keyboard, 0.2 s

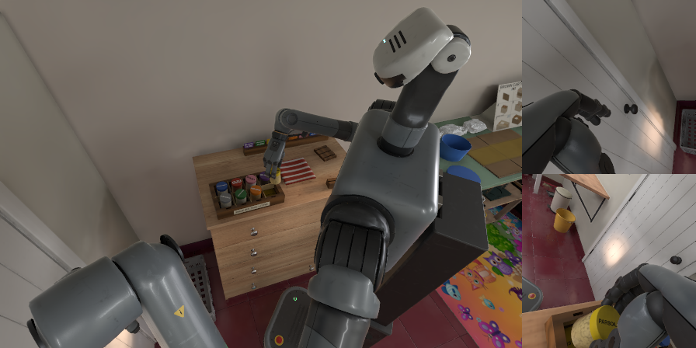R 74 764 755, 0 100 0, -46 0 -89, 40, tips 17 16 123, 26 72 125, 6 73 125, -14 43 56. L -246 464 140, 0 100 0, 89 0 -45, 96, tips 17 13 122, 29 -106 123, 6 -107 125, -18 -107 121. Base. Camera 920, 2 72 70, 100 -2 0

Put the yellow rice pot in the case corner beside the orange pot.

R> a11 f9 s6 q1 x15
